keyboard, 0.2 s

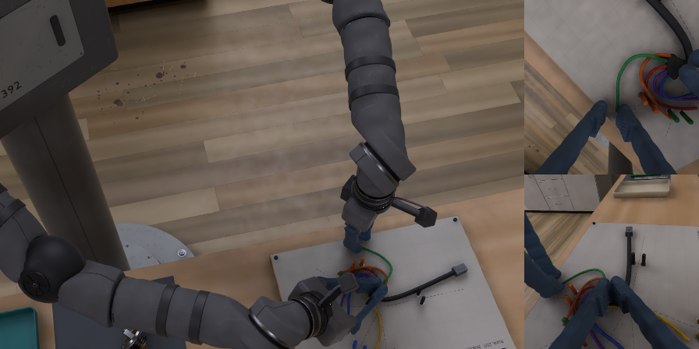R 174 1133 525, 70 51 49, 57 0 -82, 0. L 153 1146 629, -5 100 4, -59 0 -81, 14. Camera 1160, -1 83 55, 100 1 0

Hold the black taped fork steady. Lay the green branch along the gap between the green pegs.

L> x14
